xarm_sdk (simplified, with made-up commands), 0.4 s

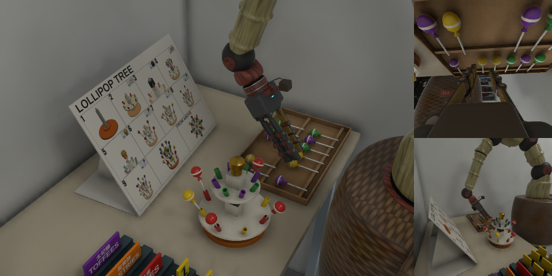R 399 -147 61, -61 -9 -79, 15 -99 0, 32. Base. Camera -51 712 788, 53 -61 -59, -76 -65 0
arm.set_servo_cartesian([398.6, -147.2, 60.8, -180.0, 38.0, 8.8])
arm.set_gripper_position(205)
base.move(0.0, 0.0, 0.0)

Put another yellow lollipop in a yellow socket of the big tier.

arm.set_servo_cartesian([397.8, -146.2, 59.6, -180.5, 37.6, 8.7])
